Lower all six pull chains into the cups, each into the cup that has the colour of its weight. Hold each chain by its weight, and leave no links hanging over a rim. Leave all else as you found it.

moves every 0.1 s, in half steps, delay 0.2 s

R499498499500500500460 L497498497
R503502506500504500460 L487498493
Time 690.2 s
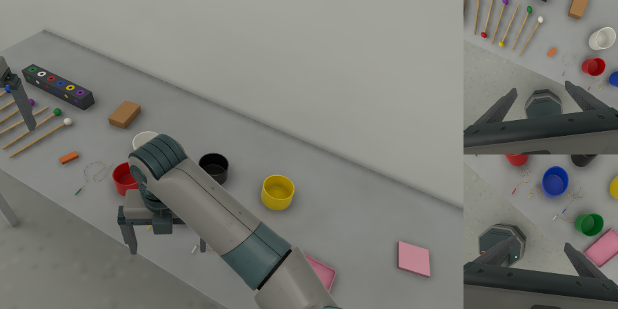C547 R482672341500600500600500505128e538618279 L381651404500600500600500505128e320598347

R510510516500512500460 L471498487
R521522530500524500460 L444498479
R530536546500536500460 L419498470
R537548556501544499460 L398498462
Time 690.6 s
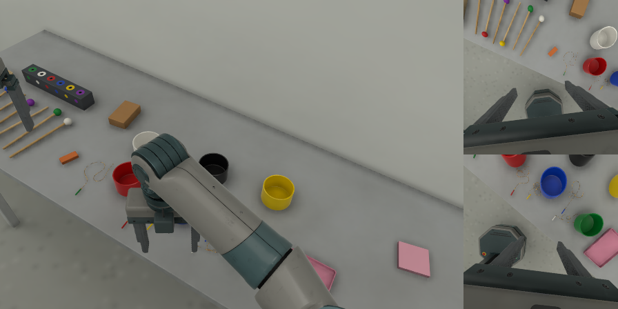C547 R483673343500600500600500502088e538618279 L379651403500600500600500505128e318598347

R540556562501550499472 L388498458
R538564557501550499500 L386498456
R534566550501548499500 L392498456
R527560540501542499500 L406498462
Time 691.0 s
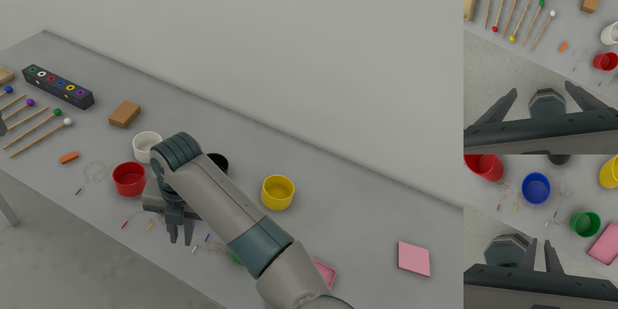C547 R489680351500600499598500480020e538619282 L365651398500600501600500505128e301597345

R519550529503532500500 L426498469e431500480
R510534516503522500500 L450498479e458496485
R506520506 L471498487e479498492
hold
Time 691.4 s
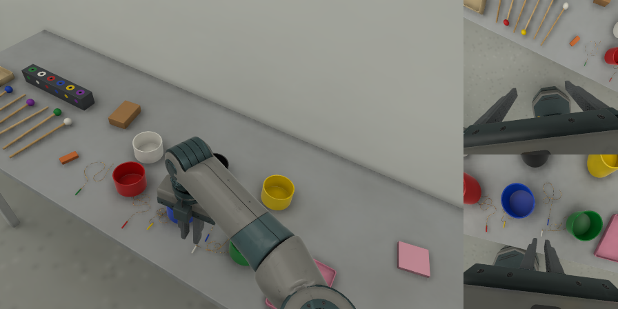C547 R493690358500600499591500459020e537620285 L351651393500600500600500505128e285597341

hold
hold
hold
hold
hold
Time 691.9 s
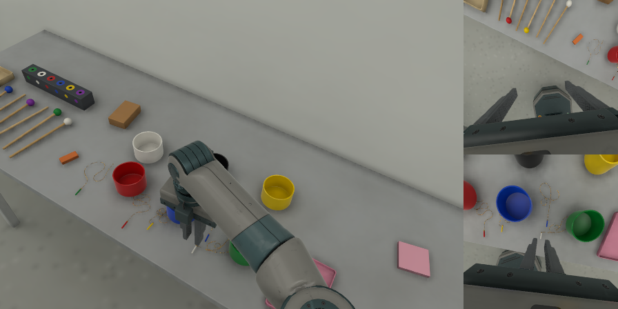C547 R493692358500600500590500456020e537621285 L349651392500600500600500505128e282596340

R497494497 L499498496
R496494496 L497496494
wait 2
L497498497
hold
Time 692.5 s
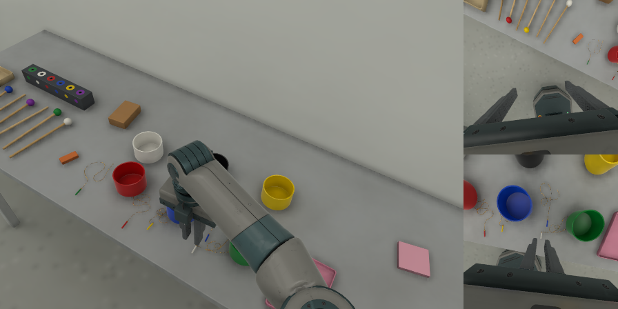C547 R493691358500600500590500456020e537621285 L349651391500600500600500505128e282596340

hold
R499526499
R500554500500498500500e498524513
R500580500e501534510
R500586500
R499572499
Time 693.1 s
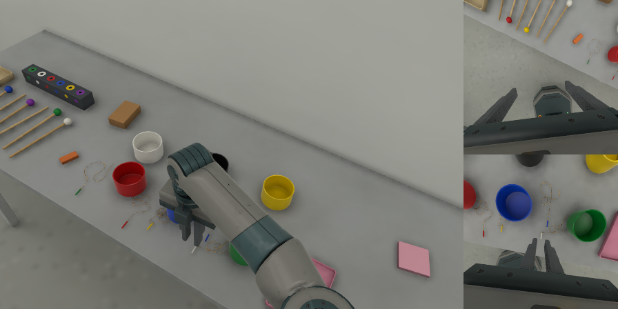C547 R493694358500600500590500456020e537622285 L348651391500600500600500505128e282596340

R497552497
R497528497
hold
hold
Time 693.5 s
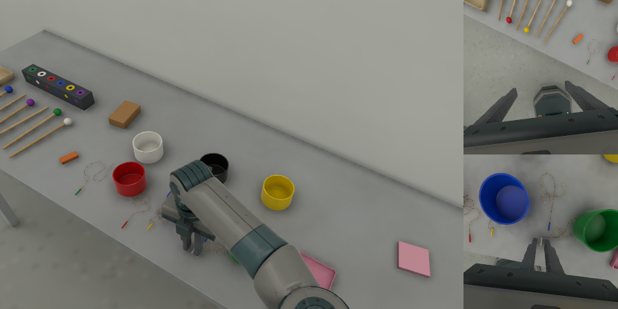C547 R493705358500600500590500457020e537626286 L349651391500600500600500505128e282596340

hold
hold
R499502499500500500480
R499500499
R499498499
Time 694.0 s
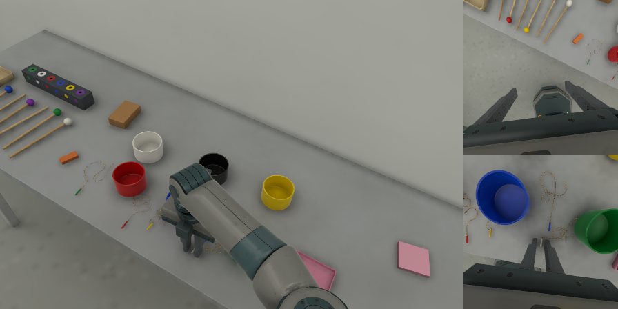C547 R493707358500600500590500457020e537627286 L348651391500600500600500505128e282596340

hold
hold
hold
R501476499501500501500
R504450499504500502500
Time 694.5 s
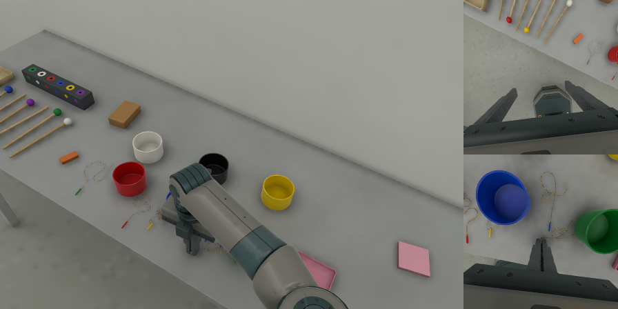C547 R493707358500600500590500457003e537627287 L349651391500600500600500505128e282596340

R510408499507500504500
R514378498511500506500
R520356498514500509500
R523348498515500510500
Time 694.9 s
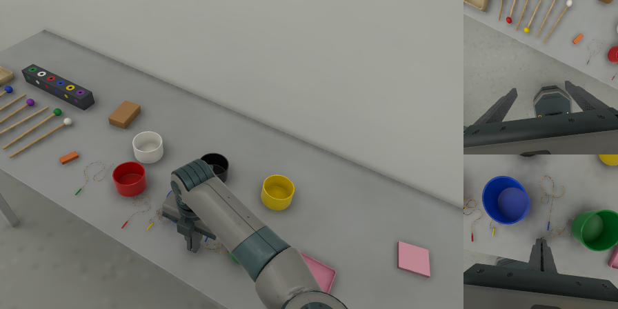C547 R494702358499600502590502457003e538627284 L349651392500600500600500505128e282596340

R526346498517500512500
R526346498518500513500
R523344498521500513500
R520344498521500513500
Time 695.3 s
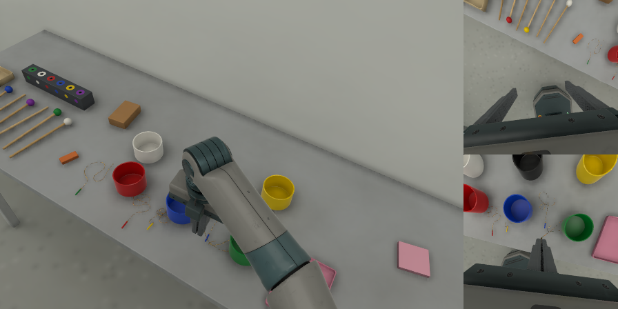C547 R497683359494599509590509457003e540626277 L349651391500600500600500505128e282596340

R514342498521500513500e499476490
R510346499521500513500e497470497
R506366497517500512500e497470497
R500390497515500510500
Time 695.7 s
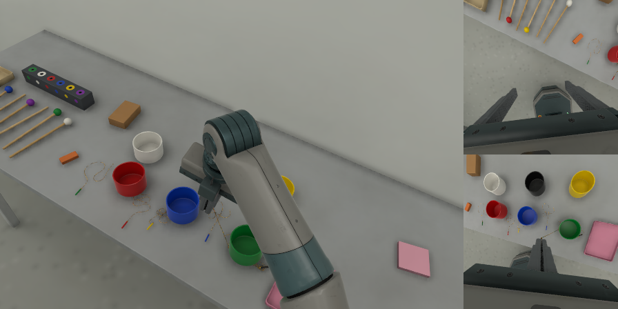C547 R501656359486597521589522459003e541625273 L349651391500600500600500505128e282596340

R500418497513500507500
R497436500508500506500
R490440512506500503500
R478436529
